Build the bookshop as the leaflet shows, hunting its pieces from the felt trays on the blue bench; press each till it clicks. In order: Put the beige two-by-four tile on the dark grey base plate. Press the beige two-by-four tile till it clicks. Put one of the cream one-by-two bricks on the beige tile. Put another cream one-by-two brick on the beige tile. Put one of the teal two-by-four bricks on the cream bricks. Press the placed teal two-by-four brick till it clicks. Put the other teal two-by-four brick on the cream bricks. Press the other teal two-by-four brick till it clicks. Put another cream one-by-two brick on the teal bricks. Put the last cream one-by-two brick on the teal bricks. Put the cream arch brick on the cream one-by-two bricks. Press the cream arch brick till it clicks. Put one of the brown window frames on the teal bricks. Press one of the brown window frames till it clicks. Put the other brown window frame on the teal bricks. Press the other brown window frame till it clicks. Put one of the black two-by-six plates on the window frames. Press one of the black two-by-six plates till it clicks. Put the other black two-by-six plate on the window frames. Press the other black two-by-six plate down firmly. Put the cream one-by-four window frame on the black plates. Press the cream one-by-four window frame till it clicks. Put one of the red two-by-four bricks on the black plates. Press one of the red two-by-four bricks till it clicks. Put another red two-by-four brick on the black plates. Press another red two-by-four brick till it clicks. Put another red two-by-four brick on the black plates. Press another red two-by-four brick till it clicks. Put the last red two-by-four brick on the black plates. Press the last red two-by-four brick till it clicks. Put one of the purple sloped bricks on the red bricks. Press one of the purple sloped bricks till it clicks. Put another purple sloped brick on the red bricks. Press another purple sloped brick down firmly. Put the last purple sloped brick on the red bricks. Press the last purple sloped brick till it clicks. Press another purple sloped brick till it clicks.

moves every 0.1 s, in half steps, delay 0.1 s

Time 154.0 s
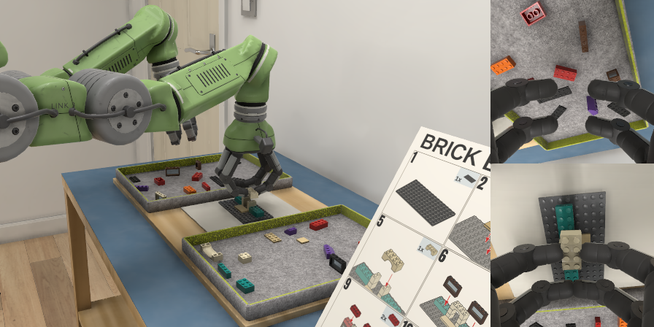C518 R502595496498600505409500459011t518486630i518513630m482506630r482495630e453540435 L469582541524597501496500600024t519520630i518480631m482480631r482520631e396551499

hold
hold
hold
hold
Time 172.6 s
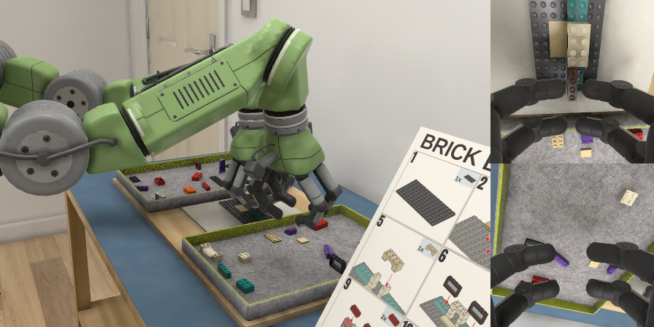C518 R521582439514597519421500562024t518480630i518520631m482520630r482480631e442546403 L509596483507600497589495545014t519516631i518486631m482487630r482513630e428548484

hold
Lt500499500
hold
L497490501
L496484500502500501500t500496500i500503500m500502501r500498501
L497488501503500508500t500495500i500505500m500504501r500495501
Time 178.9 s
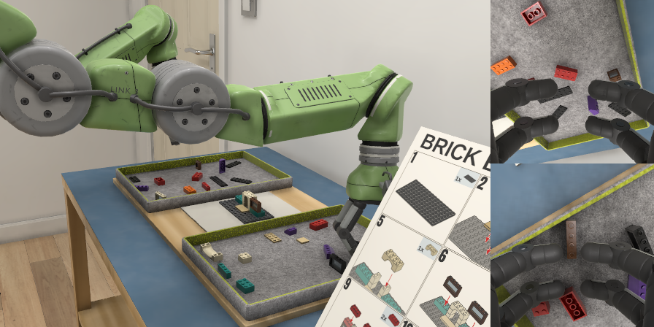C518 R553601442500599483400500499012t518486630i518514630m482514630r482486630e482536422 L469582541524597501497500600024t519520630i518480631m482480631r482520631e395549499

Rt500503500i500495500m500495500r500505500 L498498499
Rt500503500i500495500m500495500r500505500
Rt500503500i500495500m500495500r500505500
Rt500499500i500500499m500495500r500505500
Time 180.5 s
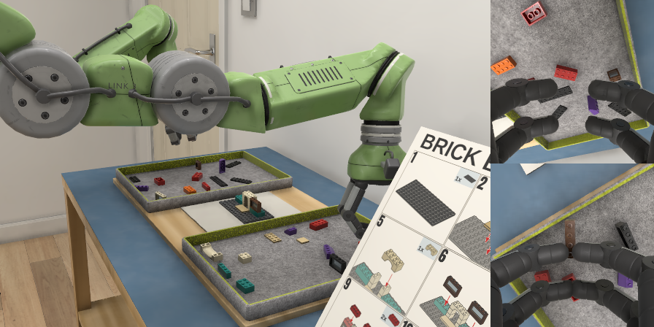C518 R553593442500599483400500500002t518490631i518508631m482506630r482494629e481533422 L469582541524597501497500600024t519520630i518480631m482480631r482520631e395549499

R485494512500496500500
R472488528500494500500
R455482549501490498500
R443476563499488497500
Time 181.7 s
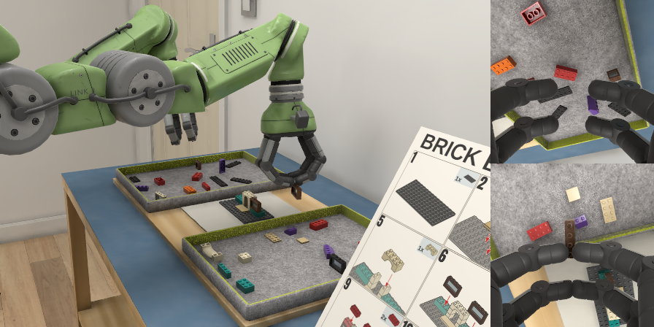C518 R520584480508599485404504473002t518490631i518508631m482506630r482494629e461534435 L469582541524597501497500600024t519520630i518480631m482480631r482520631e395549499

R424492587501482498500
R422498586503482499500
R423502584503482499500
R428510578503484499500 L499498497
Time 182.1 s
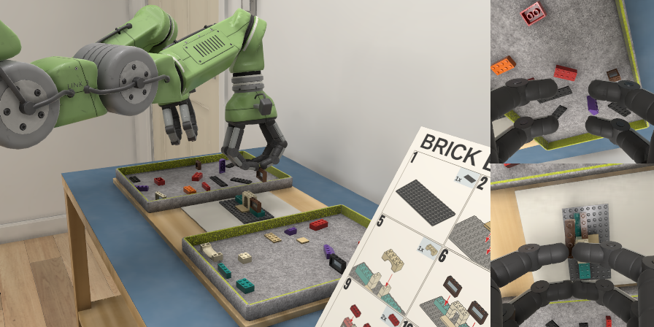C518 R505583498511598486408505460002t518490631i518508631m482506630r482494629e454532443 L469582541524597501497500600024t519520630i518480631m482480631r482520631e395549499

R450532553501488498500
R474550529
R491554509
R498542499
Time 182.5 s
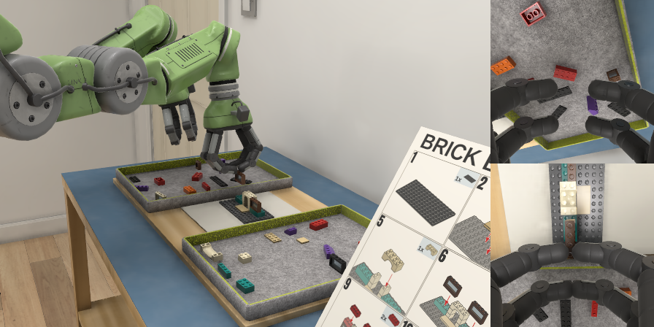C518 R496591508513598487411505454002t518490631i518508631m482506630r482494629e450534449 L469582541524597501497500600024t519520630i518480631m482480631r482520631e395549499

R500522496
R499506497
hold
hold
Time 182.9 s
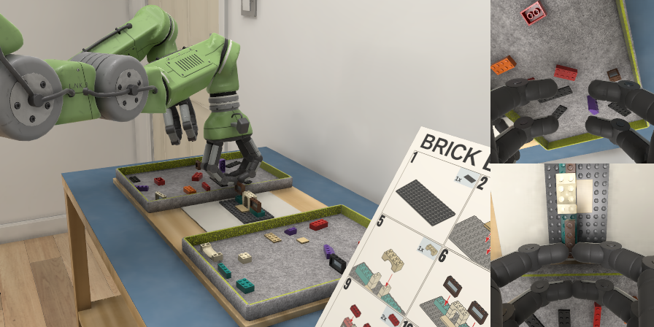C518 R496595508513598487411506454002t518490631i518508631m482506630r482494629e450536449 L469582541524597501497500600024t519520630i518480631m482480631r482520631e395549499

Re501512498 Le508518506
hold
R501502494
R502506492502500501500
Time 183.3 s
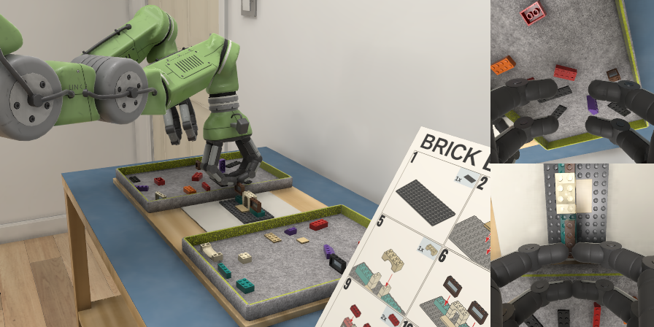C518 R496595508513598487411506454002t518490631i518508631m482506630r482494629e450537449 L469582541524597501497500600024t519520630i518480631m482480631r482520631e396552499

R500510491
R499508493
R500506496
R499502497
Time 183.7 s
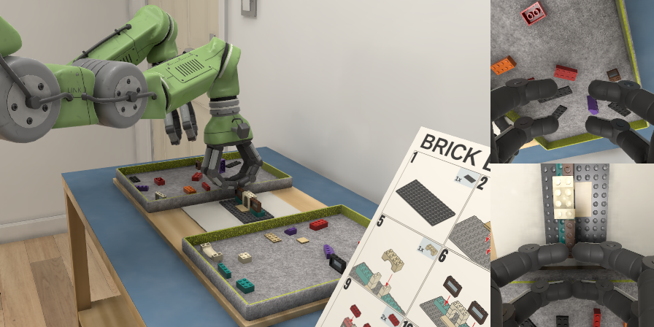C518 R496597507512599488411506454002t518490631i518508631m482506630r482494629e449538448 L469582541524597501497500600024t519520630i518480631m482480631r482520631e396552499

hold
R502502496
hold
R500502496
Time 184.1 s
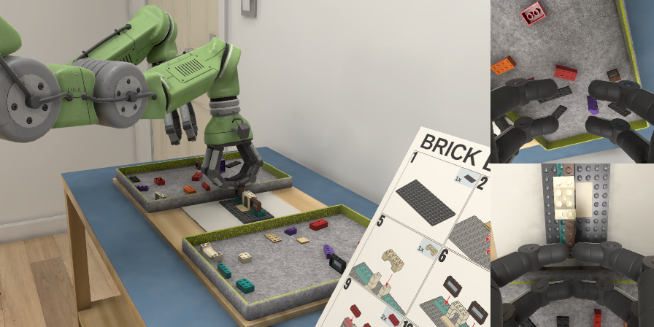C518 R497597507512599488411506454002t518490631i518508631m482506630r482494629e450538448 L469582541524597501497500600024t519520630i518480631m482480631r482520631e396552499

hold
hold
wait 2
R497504496
hold
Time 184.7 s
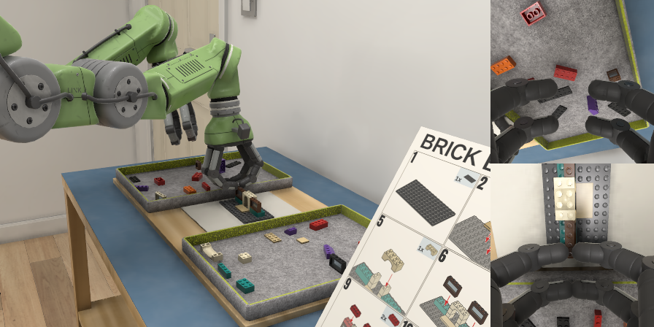C518 R497597507512599488411506454002t518490631i518508631m482506630r482494629e450538448 L469582541524597501497500600024t519520630i518480631m482480631r482520631e396552499

R497502496
R499498497t500504498i500493496m500495497r500506497
Rt500502499i500497498m500498499r500502499
Rt500499500i500501500m500501500r500499500
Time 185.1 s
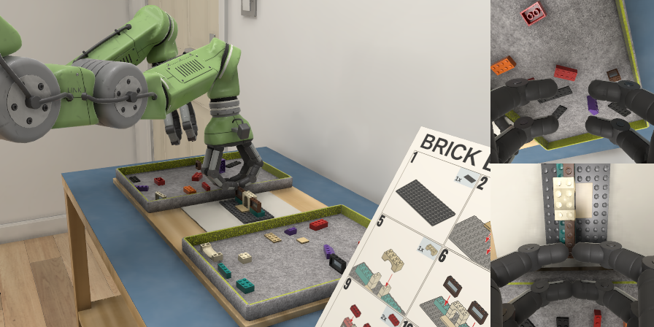C518 R496597507512598488411506454002t518490631i518508631m482506630r482494630e450538448 L469582541524597501497500600024t519520630i518480631m482480631r482520631e396552499

Rt500498500
Rt500497500i500503500m500502500r500498500
Rt500496500i500505500m500505500r500495500
Rt500495500i500508500m500509500r500492500
Ri500506500
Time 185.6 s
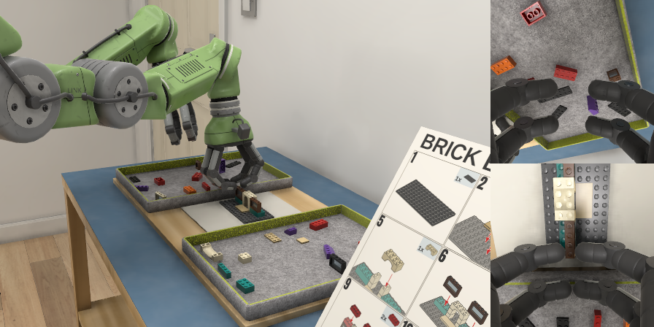C518 R497597507512599488411506454009t518486631i518511631m482509630r482490630e450538448 L469582541524597501497500600024t519520630i518480631m482480631r482520631e396552499

Rm500506501r500495501
hold
R499496497
R499490497
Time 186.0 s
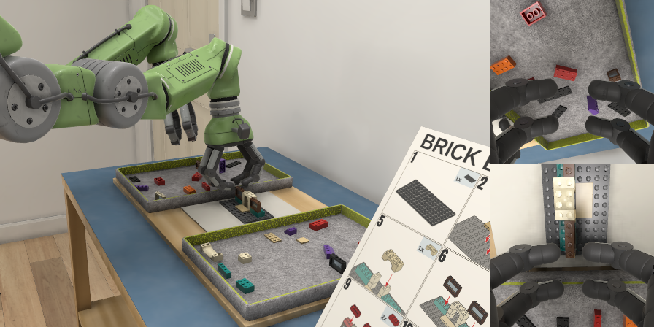C518 R497597507512599488411506454017t518483631i518516631m482516631r482484631e450538448 L469582541524597501497500600024t519520630i518480631m482480631r482520631e396552499

R499482497502500501500t500505500i500497500m500497500r500503500
R501484494508500506500t500506500i500495500m500495500r500505500
R504492488513500514500t500506500i500495500m500495500r500505500
R505496487516500517500t500504500i500495500m500495500r500505500
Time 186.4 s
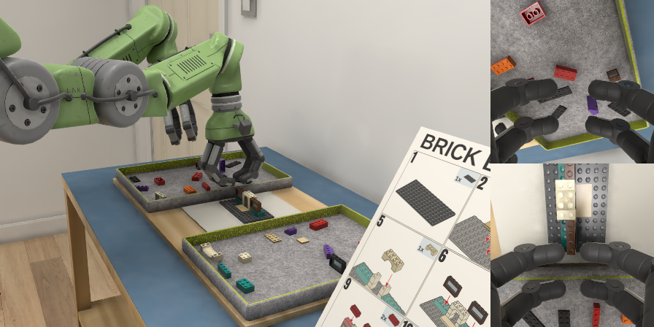C518 R497595507510599491411505454010t518488631i518513631m482513631r482487631e450538447 L469582541524597501497500600024t519520630i518480631m482480631r482520631e396552499

R504496488516500517500t500503500i500495500m500495500r500505500
R502498492510500512500t500503500i500495500m500495500r500505500
R500502496504500505500t500504500i500495500m500495500r500505500
R499508497t500504500i500495500m500495500r500504500
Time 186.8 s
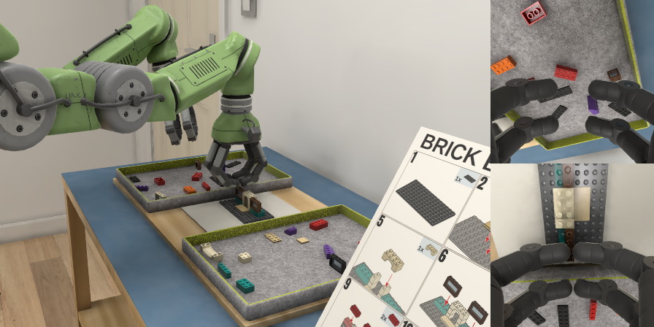C518 R497595505500600500411500454000t518492631i518508631m482508631r482493631e452539443 L469582541524597501497500600024t519520630i518480631m482480631r482520631e396552499

R497518496t500500499i500498499m500498499r500502499
R496526494t500502498i500495497m500495497r500505497
R495532493t500503498i500492495m500493495r500508495
R496530494t500505499i500490495m500490494r500510494
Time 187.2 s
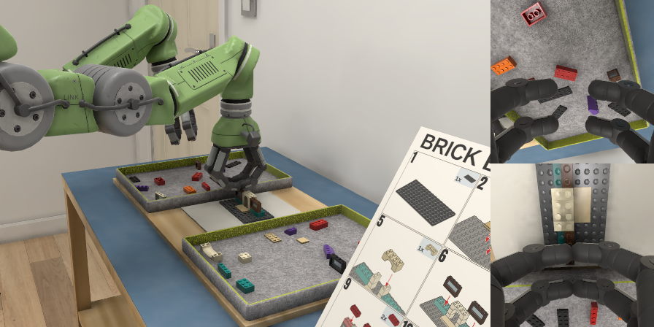C518 R497597505501600501411501455000t518494628i518506630m482506631r482494631e452540442 L469582541524597501497500600024t519520630i518480631m482480631r482520631e396552499

R496524494m500491495
R497506496i500491497
R501486498t500504501r500508495
R500474500t500500501i500497498m500497497r500503497
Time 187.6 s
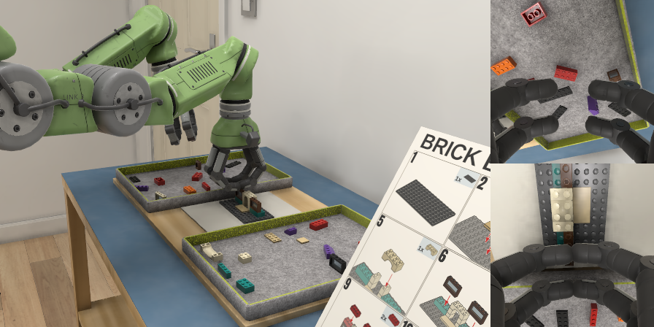C518 R497597505501600500411501455000t518494628i518506630m482506630r482495630e452540443 L469582541524597501497500600024t519520630i518480631m482480631r482520631e396552499

R498466499t500492501i500507500m500506499r500493499
R496468495t500486502i500514500m500513500r500486500
R497474496m500513501
R499482497t500492501r500490501
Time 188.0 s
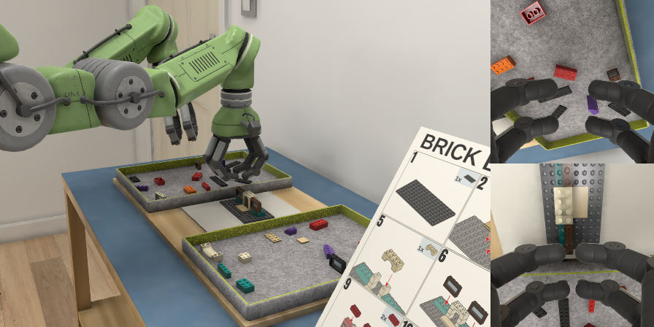C518 R497591505500600500411500455013t518485631i518513630m482513630r482487630e452537443 L469582541524597501497500600024t519520630i518480631m482480631r482520631e396552499

R501490498t500497499
R501496498
Ri500501500
hold
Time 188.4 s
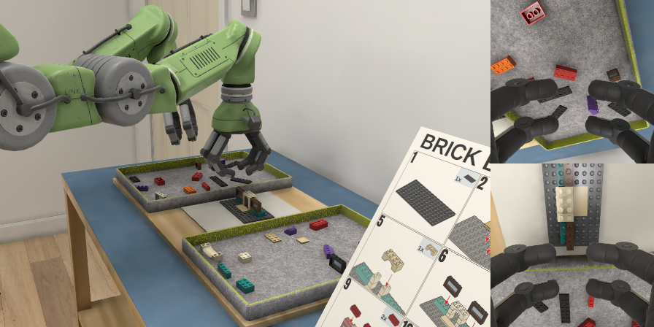C518 R497589506500600500411500455024t518480630i518519630m482520631r482480631e453536443 L469582541524597501497500600024t519520630i518480631m482480631r482520631e396552499

hold
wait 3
R500500496
hold
hold
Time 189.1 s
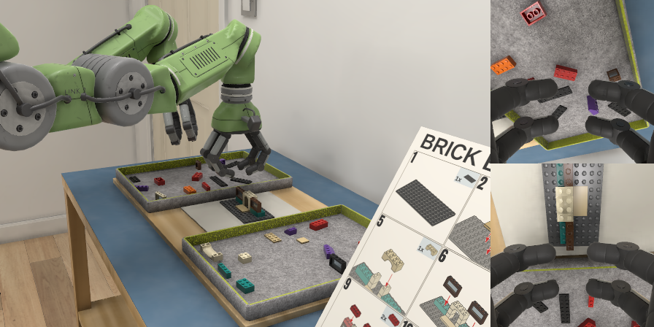C518 R497589506500600500411500455025t518480630i518520630m482520631r482480631e453536443 L469582541524597501497500600024t519520630i518480631m482480631r482520631e396552499

hold
R505492482502508501500 L516498495501506503500
R511488465504516500500 L537500490503516508500
R519482440507526499500 L563506483504528513500
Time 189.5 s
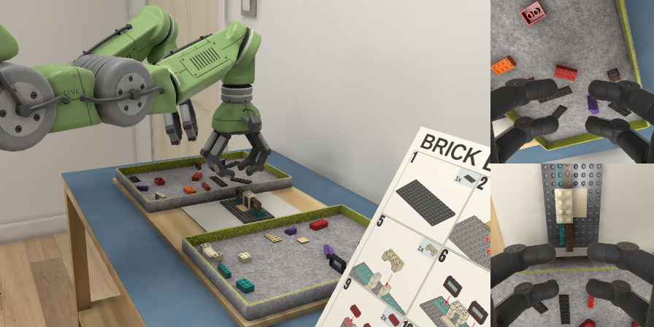C518 R498589504500600501410500456025t518480630i518520630m482520631r482480631e453536442 L470582541524597500498500600024t519520630i518480631m482480631r482520631e397551500

R527480422507536499500 L581514479505536516500
R533478405509544500500 L595526477504542518500
R534478398511548501500 L600538477504544518500
R535480392511550501500 L591544477505542516500
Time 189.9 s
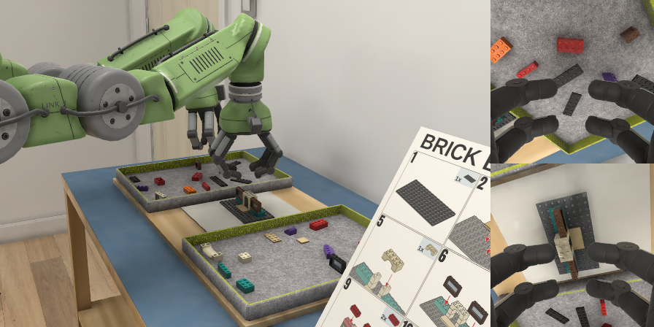C518 R503585490502600506402503479025t518480630i518520630m482520631r482480631e451539430 L485586538512599498521499598024t519520630i518480631m482480631r482520631e412547504

R535484392509552500500 L575544480505536512500
R535488392510552498500 L555536485504526509500
R535492392510552498500 L534526491504516505500
R535496392512550499500 L516512495502508501500
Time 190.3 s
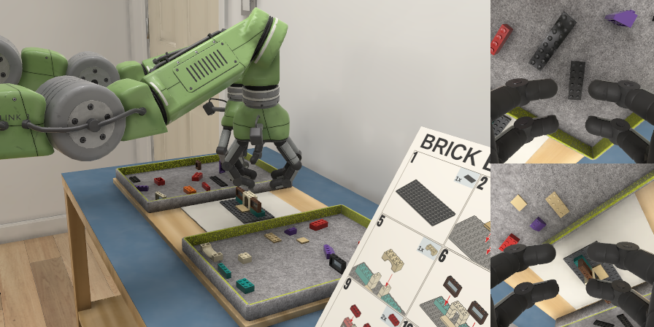C518 R511582469506599513401504515025t518480630i518520630m482520631r482480631e447541416 L501595534501600499545501589024t519520630i518480631m482480631r482520631e429542506

R533498396511550501500
R531502404509546500500
R527504417507540499500 L497498501501500498500
R521504437505530498500
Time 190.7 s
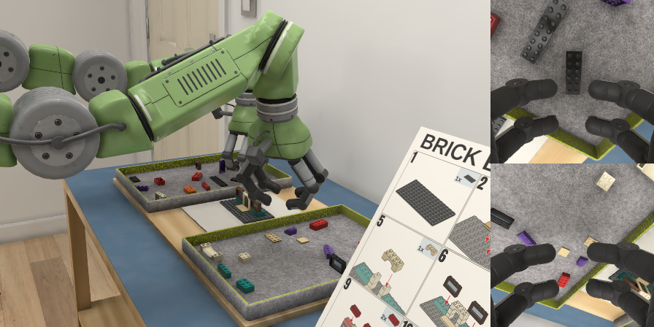C518 R518581448511598519412501548025t518480630i518520630m482520631r482480631e443543406 L503596533500600500548500587024t519520630i518480631m482480631r482520631e431541506

R513502457503520499500
R506502479501510498500
hold
hold
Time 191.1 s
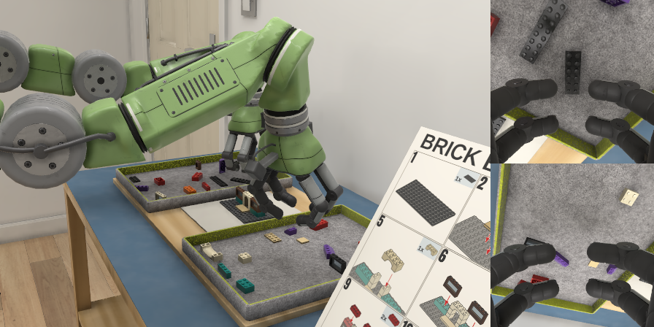C518 R522582438515597520421500561025t518480630i518520630m482520631r482480631e442544403 L503596533500600500549500587024t519520630i518480631m482480631r482520631e431542506

hold
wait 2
R497498501
hold
hold
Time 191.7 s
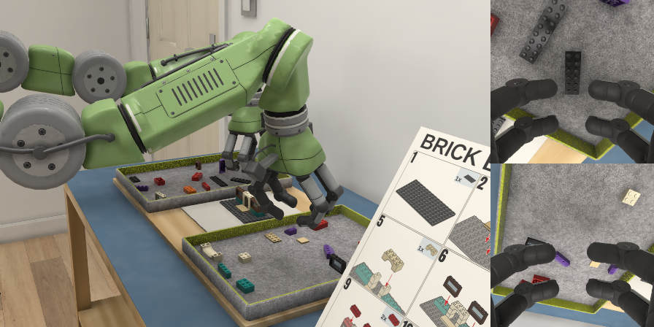C518 R522582438515597519421500561025t518480630i518520630m482520631r482480631e442544403 L503596533500600500549500587024t519520630i518480631m482480631r482520631e431542506

R496498500
Re510516503
hold
hold
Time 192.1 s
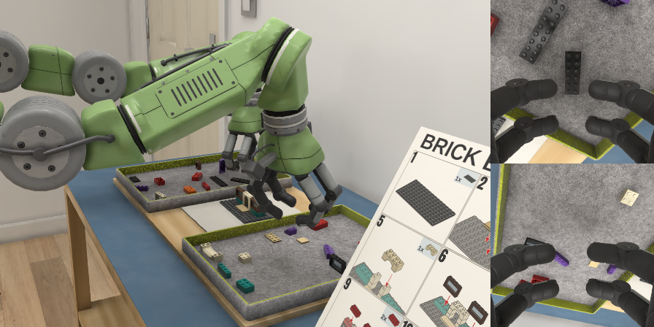C518 R521582439515597519421500561025t518480630i518520630m482520631r482480631e442544403 L503596533500600500549500587024t519520630i518480631m482480631r482520631e431542506

Re509506505 L498518499
L500534500
L500540500
L500528500
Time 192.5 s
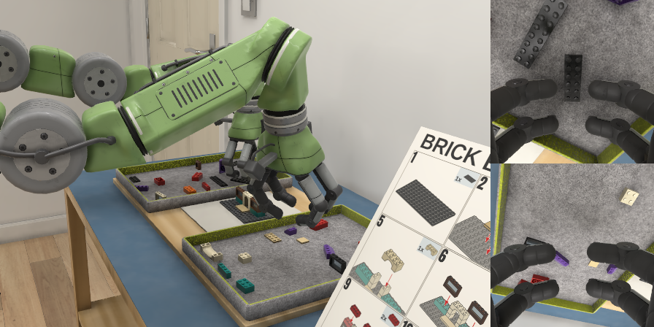C518 R521582439515597519421500561025t518480630i518520630m482520631r482480631e442545403 L503601533500600500549500587024t519520630i518480631m482480631r482520631e431543506

L498516499
hold
hold
Lt500497500i500503500m500503500r500497500
Lt500494500i500505500m500505500r500495500
